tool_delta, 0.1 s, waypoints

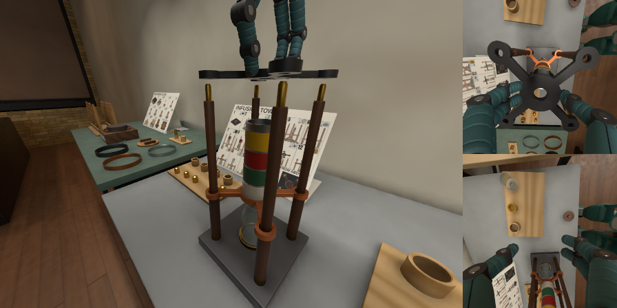R 271 9 52, 1 100 0, -71 1 -70, 68, tips 0 -43 145, 12 42 147, -12 42 146. L 54 -30 253, 1 100 2, -71 2 -70, 57, tips 0 39 145, 12 -35 146, -12 -36 146. Base. Head 43 23. Camera 1073, 0 39 92, 100 0 0

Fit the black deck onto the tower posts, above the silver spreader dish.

R499500499500501500501t500499500i500500500m500500500 L502503501500500500486t500474494i500519496m500519496 B500500500
